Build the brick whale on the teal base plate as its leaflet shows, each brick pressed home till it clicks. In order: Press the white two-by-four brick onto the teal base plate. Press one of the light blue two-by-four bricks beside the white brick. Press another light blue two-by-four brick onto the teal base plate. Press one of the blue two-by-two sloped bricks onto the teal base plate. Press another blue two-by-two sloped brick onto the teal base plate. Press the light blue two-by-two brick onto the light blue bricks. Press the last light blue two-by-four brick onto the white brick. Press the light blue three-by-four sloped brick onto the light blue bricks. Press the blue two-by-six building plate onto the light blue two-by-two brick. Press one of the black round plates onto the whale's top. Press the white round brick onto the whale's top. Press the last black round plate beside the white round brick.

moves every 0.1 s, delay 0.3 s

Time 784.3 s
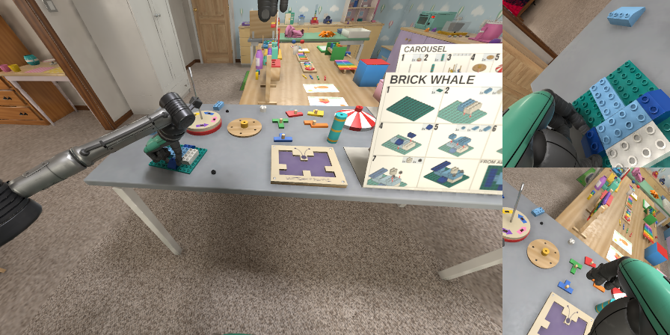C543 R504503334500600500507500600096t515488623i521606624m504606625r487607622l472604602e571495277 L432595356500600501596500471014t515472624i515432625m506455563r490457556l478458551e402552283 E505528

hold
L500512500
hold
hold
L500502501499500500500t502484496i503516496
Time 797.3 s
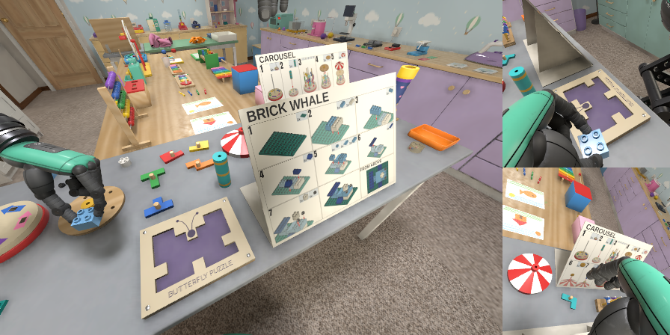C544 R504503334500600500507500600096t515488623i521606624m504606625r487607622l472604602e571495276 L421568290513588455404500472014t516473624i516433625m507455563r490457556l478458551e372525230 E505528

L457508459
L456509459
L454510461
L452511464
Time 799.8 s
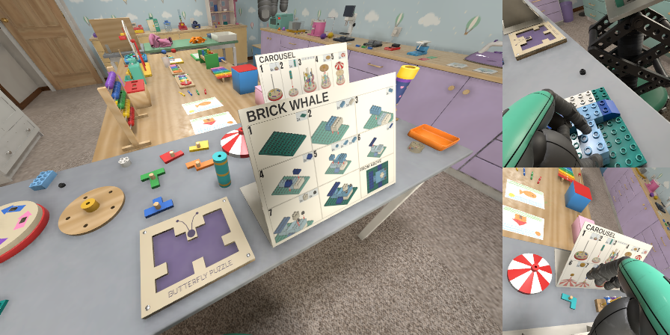C544 R504503334500600500507500600096t515488623i521606624m504606625r487607622l472604602e571495276 L353588243511589456403499474014t516473624i516433625m507455563r490457556l478458551e376515208 E505528

hold
L500502500
L500505500
L500508500
L500509500
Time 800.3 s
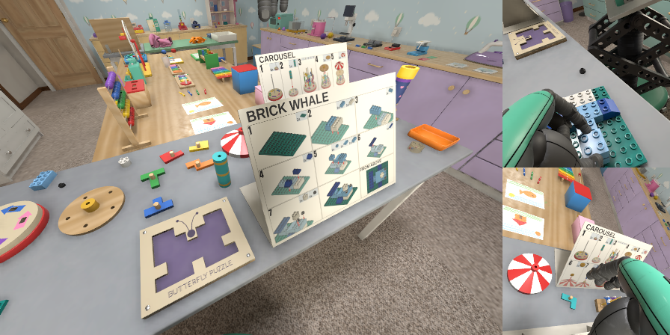C544 R504503334500600500507500600096t515488623i521606624m504606625r487607622l472604602e571495276 L353589243511589456403500474014t516473624i516433625m507455563r490457556l478458551e375515209 E505528

L500508500
hold
L500508499
hold
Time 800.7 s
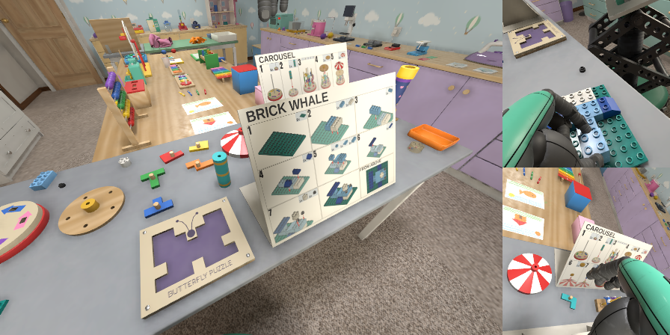C544 R504503334500600500507500600096t515488623i521606624m504606625r487607622l472604602e570495277 L352590243511589456403500474014t517473624i517433625m507455563r490457556l478458551e375515209 E505528

L500509499
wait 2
L499501500t501476492i502523492
Lt500492498i500508498
L500501500t500501500i500499500
L500498500t501502500
L501488500t501502500i501499500
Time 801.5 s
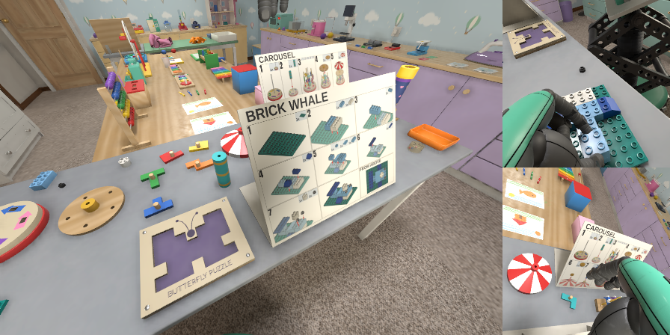C544 R504503334500600500507500600096t515488623i521606624m504606625r487607622l472604602e570495277 L352590243511589456403500474014t517473624i517432625m507455563r490457556l478458551e375515209 E505528

L503477502500498500500t500502500i500499500
L510467509501492501500t500506500i500495500m500501502r500501501l500501501
L519465517502484501500t499511500i499488500m500501505r500500503
L524470526503473501500t499510500i499491500m500500506r500502506l500501504
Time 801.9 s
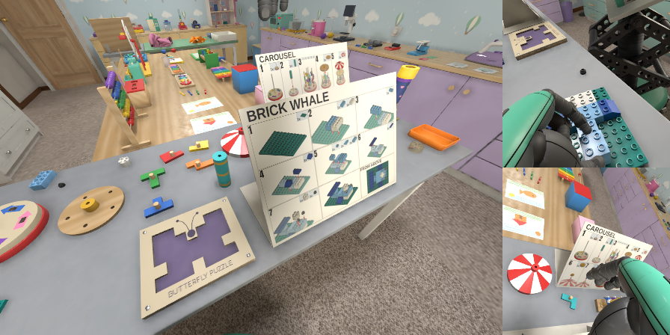C544 R504503334500600500507500600096t515488623i521606624m504606625r487607622l472604602e571495276 L353587243511589456403499474018t517475624i517431625m507455563r490457556l478458551e376515208 E505528

L525478534504466502500t498506500m500500506r500501504l501502506e512492475
L522488541505462503500i499499500m500500506r500502506e510505471
L519496546505461503500m500501505r500501505l500500503e507517471
L515503548504461504500r500501503l500500502e505523474
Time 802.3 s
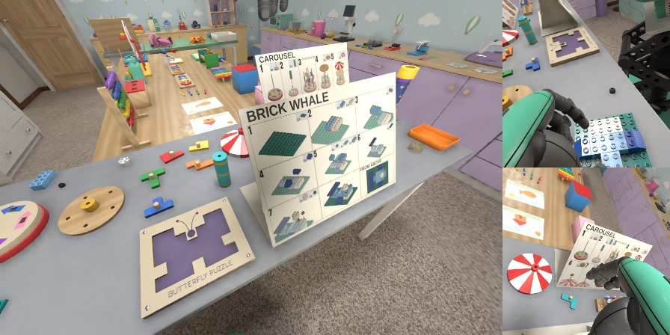C544 R504503334500600500507500600096t515488623i521606624m504606625r487607622l472604602e571495276 L361575252521591463414499449032t516485624i516421625m507455568r490458560l478459553e379510202 E505528

L512507549503461504500r500500502e504523479
L511509550503460505500e505513486
L511510550502460506500l501500501e505494495
L510510549501460507500
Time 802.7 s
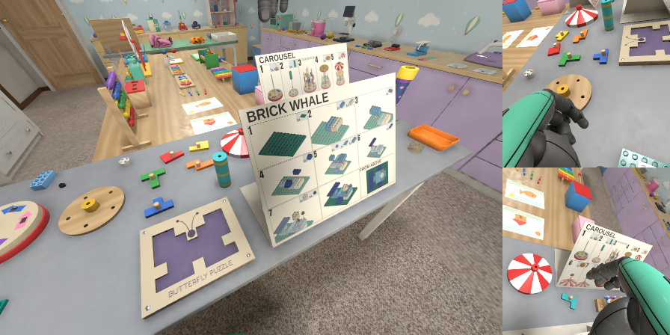C543 R504504334500600500507500600096t515488623i521606624m504606625r487607622l472604602e571495277 L368574271529594482453498412033t515487624i515420625m507456574r490460565l478460558e382514191 E505528

L508509548500461507500
L503509542500466506500l500501501e502459532
L498507537500472505500e502464537
L494506533500474504500e504465543
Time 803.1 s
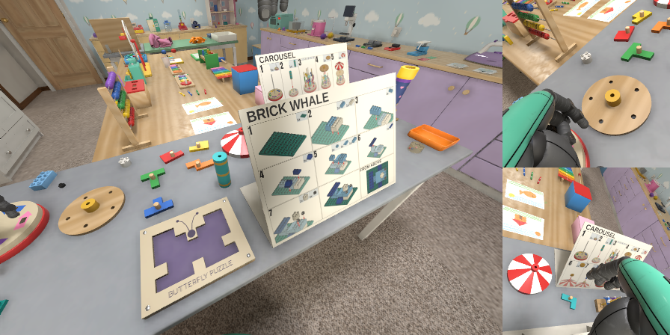C544 R504503334500600500507500600096t515488623i521606624m504606625r487607622l472604602e571495276 L372578292526597500507498400033t515487624i515420625m507456574r490460566l479460559e384513190 E505528

L489506531499474504500e507465549
L483506530499473504500e509469554
L478506530498471504500
L469504532497467504500
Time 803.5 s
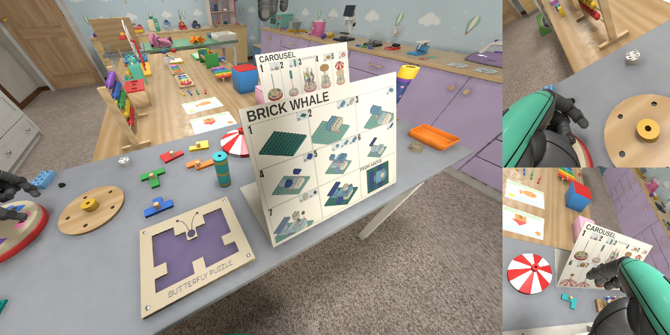C544 R504503334500600500507500600096t515488623i521606624m504606625r487607622l472604602e571495276 L370580307518598508545498411033t515487624i515420625m507456574r490460566l479461560e385497204 E505528

L461504532496464505500
L456503532496462505500
L456504531495461504500e493526553
L460504528495463503500e499526556
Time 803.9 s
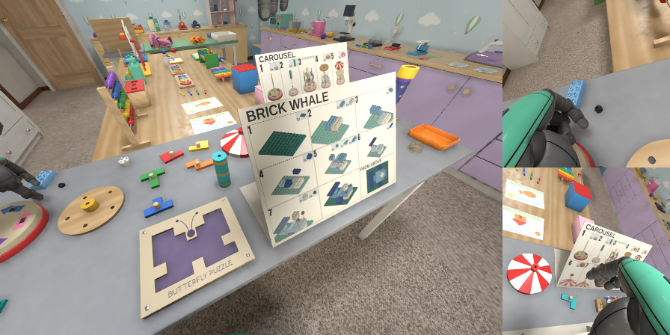C544 R504503334500600500507500600096t515488623i521606624m504606625r487607622l472604602e570495276 L360582320510599510578498438033t515487624i515420625m507456574r490460566l479461560e386489225 E505528

L464504525495466502500e505526556
L467505522495468501500e511528555
L471507518495470501500
L479511514497477501500
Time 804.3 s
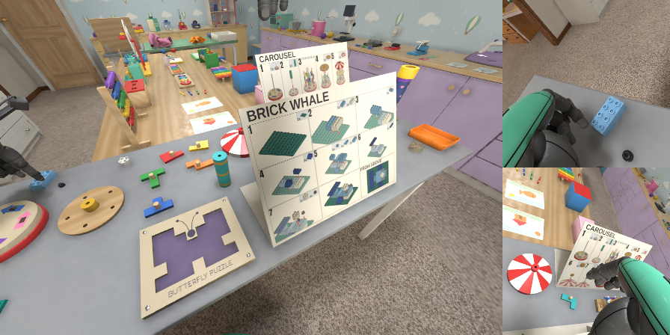C544 R504503334500600500507500600096t515488623i521606624m504606625r487607622l472604602e571495276 L343584332502600506599499485033t515487624i515420625m507456574r490460566l479461560e383499246 E505528

L488513510499487501500
L494511504499495500500
L498505501500499500500
hold
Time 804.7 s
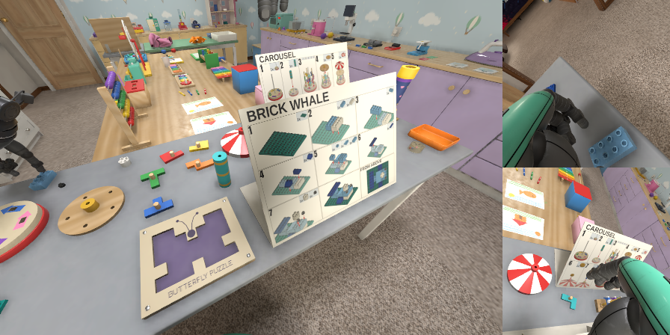C544 R504503334500600500507500600096t515488623i521606624m504606625r487607622l472604602e571495276 L333587339500600500598500522033t515487624i515420625m507456574r490460566l479461560e389511267 E505528

hold
hold
L501502501t500499500
L503504502500501500500t500491499i500509499m500500499r500500499l500499499
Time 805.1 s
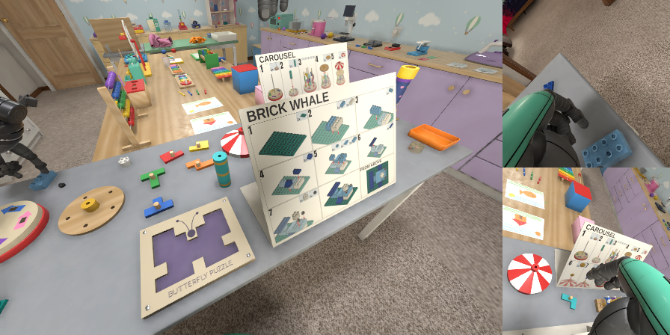C544 R504503334500600500507500600096t515488623i521606624m504606625r487607622l472604602e571495276 L332590340500600500597500524033t515487624i515420625m507456574r490460566l479461560e391515271 E505528

L503506502t500498500i500502500m500500501r499500500
L502507500t500493500i500507500m499500500r500500499
L501509500t500501501i500498501m500500501r500500501
L500511500l501501501
L500510500
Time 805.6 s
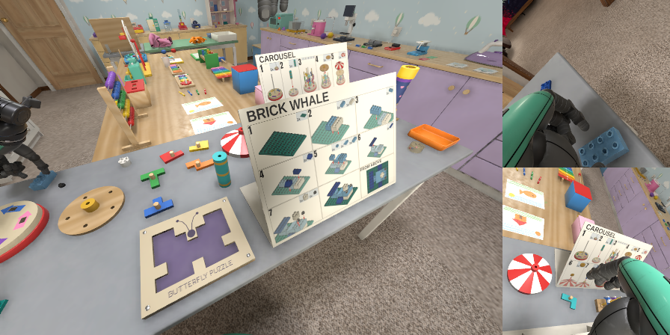C544 R504503334500600500507500600096t515488623i521606624m504606625r487607622l472604602e571495276 L333591341500600500597500523026t515482624i515425625m507456573r490460566l478461559e391515272 E505528

L500507500t500501500
L500503499
hold
hold
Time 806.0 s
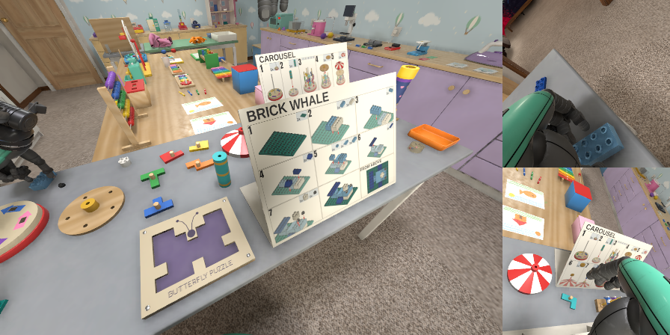C544 R504503334500600500507500600096t515488623i521606624m504606625r487607622l472604602e571495276 L333596341500600500597500523027t515482625i515424626m507456574r490460566l479461560e391517273 E505528

Lt500494500i500506500
hold
Li500506500
Lt500495500i500506500
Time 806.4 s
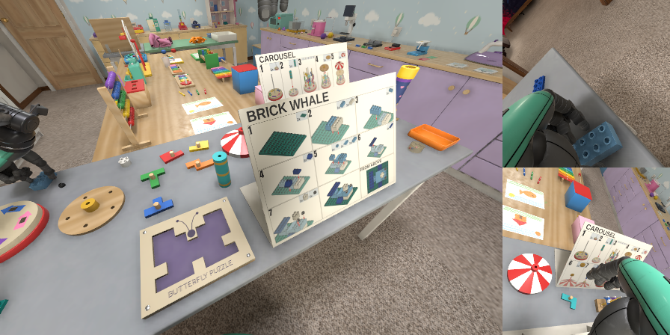C544 R504503334500600500507500600096t515488623i521606624m504606625r487607622l472604602e571495276 L333596341500600500597500523027t515482625i515424626m507456574r490460567l479461560e391518273 E505528

Lt500496500i500506500
Lt500495500i500506500
Lt500494498i500507498r500500499l500500499
Lt501481495i502519494m500500497r500500497l500500498
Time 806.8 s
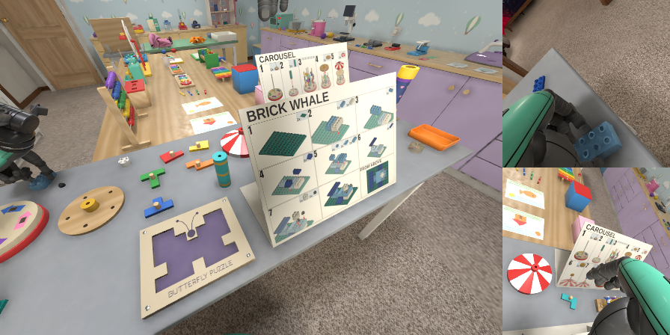C544 R504503334500600500507500600096t515488623i521606624m504606625r487607622l472604602e571495276 L333596341500600500597500523017t515476625i515431626m507456574r490460567l479461560e391518273 E505528

Lt503470489i505529488l500500497
Lt504467488i506531487m500500497r500500497l501500497
L501494500t504467487i505532486m500500497r500500497
L503484499t505468488m500500497r500500497l501499497
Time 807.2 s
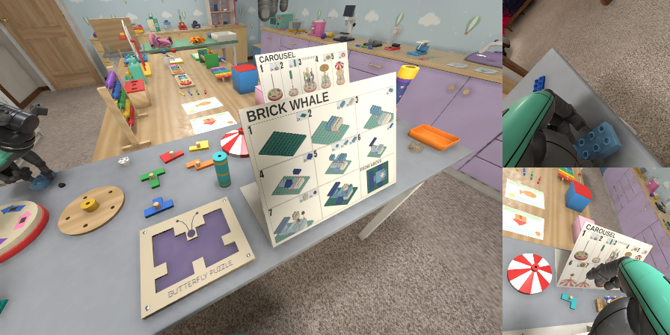C544 R504503334500600500507500600096t515488623i521606624m504606625r487607622l472604602e571495276 L333596341500600500597500523015t515475624i515434625m507456573r490460565l479461559e391518273 E505528

L512477497500504501500m500500497r500500497
L525477494500511500500m500500497r500500497l500500498
L536481492500521500500m500500497r500500497l500500498
L541487491500530500500e487472460
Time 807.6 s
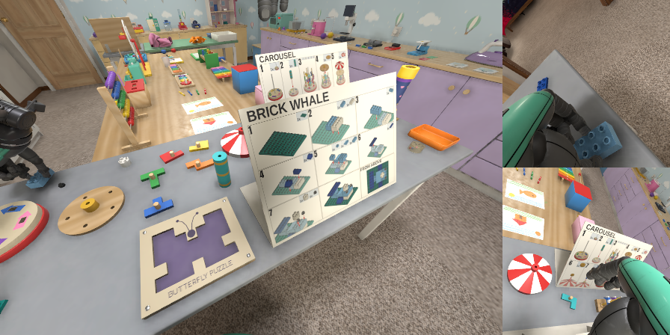C544 R504503334500600500507500600096t515488623i521606624m504606625r487607622l472604602e571495276 L334593340500600500597500523014t515474624i515434625m507456569r490460561l479461555e391516272 E505528

L543493491500535500500m500500497r500499498l500499498e488478458
L544495491500537499500e489484459
L544496491500538499500e490489462
L544495491500538499500t503467487m500499498r499499499l500499499e493490465
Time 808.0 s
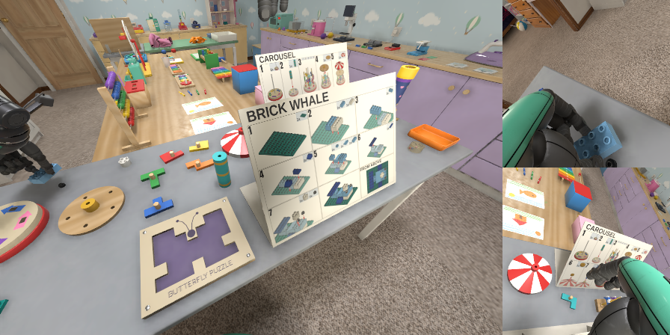C544 R504503334500600500507500600096t515488623i521606624m504606625r487607622l472604602e571495276 L348586338499600500599501490014t515474624i515434625m507456566r491460558l479460553e387504259 E505528

L544495490500537499500e496491469
L543495490500537500500e498492472
L543495491500537500500r500499499l500499500e500493475
L543494491500538500500e501494479
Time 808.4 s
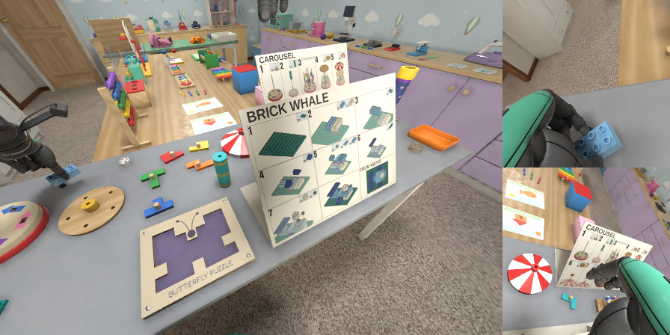C544 R504504334500600500507500600096t515488623i521606624m504606625r487607622l472604602e571495277 L366584334500600500580500441014t515474624i515434625m507456563r490459557l479459551e383498243 E505528

L542494491500538499500e500497482
L542494491500537499500
L542495491500537499500
L543495491500538499500
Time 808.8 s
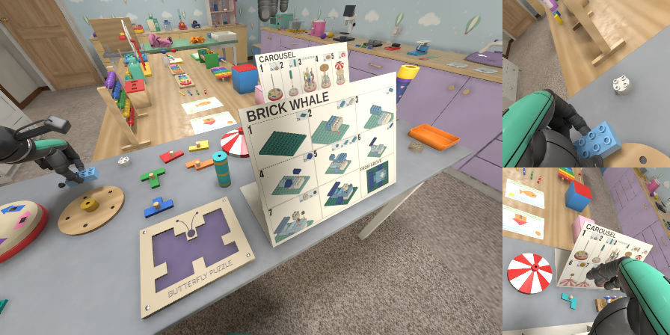C544 R504503334500600500507500600096t515488623i521606624m504606625r487607622l472604602e571495276 L384582330499600500539501408014t515474624i515434625m507455562r490458556l478458551e383495233 E505528

L543494492500538499500
L543494492500538499500
L543494491500538499500
L544494491499538500500
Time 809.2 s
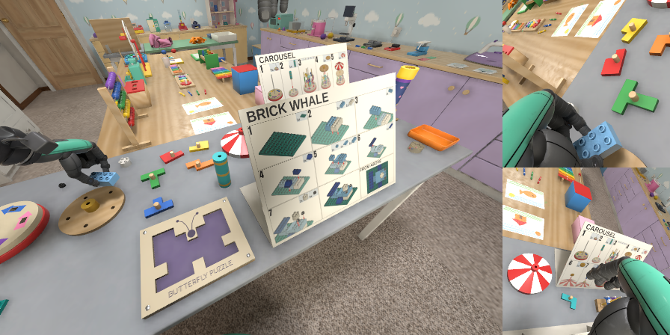C544 R504504334500600500507500600096t515488623i521606624m504606625r487607622l472604602e571495276 L402580326499600501486500401014t515474624i515434625m507455562r490458556l478458551e380499226 E505528

L544494491499538500500
L543495491499538499500
L543495491499538499500
L542494490499538499500
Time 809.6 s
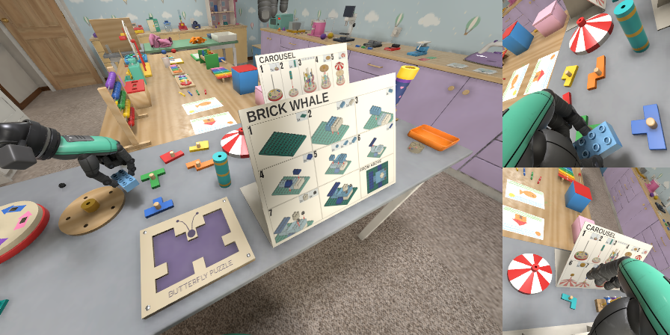C544 R504503334500600500507500600096t515488623i521606624m504606625r487607622l472604602e571495277 L419578323499600501438500422014t515474624i515434625m507455562r490458556l478458551e374513227 E505528

L540494491500538500500
L539495491500537500500
L535496492500532500500
L530496493499524500500
